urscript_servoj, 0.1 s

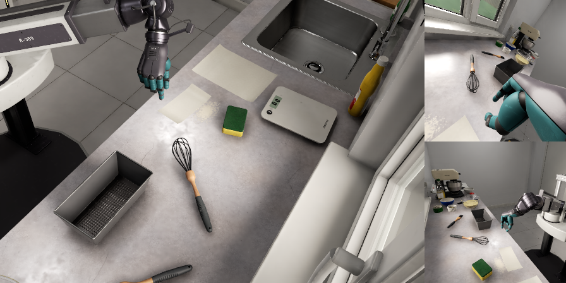R joints -28 110 107 -40 -103 92, 621 171 139, 19 5 -98, 30 -95 1, 12, tips 15 25 121, 15 69 123, 7 36 86, -8 32 78, -18 32 70. Torso joints 541. Camera 1107 -541 1000, -25 58 -78, 85 52 11
servoj([-0.4914, 1.9210, 0.107, -0.6966, -1.8003, 1.6138])
rq_move(222)
set_thumb([0.015, 0.025, 0.121])
set_index([0.015, 0.069, 0.123])
set_middle([0.007, 0.036, 0.086])
set_ring([-0.008, 0.032, 0.078])
set_little([-0.018, 0.032, 0.070])
set_torso([0.541])

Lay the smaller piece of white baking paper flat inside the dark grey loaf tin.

servoj([-0.5280, 1.8514, 0.116, -0.7034, -1.8199, 1.7771])
rq_move(211)
set_thumb([0.015, 0.023, 0.122])
set_index([0.015, 0.072, 0.123])
set_middle([0.007, 0.036, 0.087])
set_ring([-0.009, 0.032, 0.078])
set_little([-0.017, 0.032, 0.071])
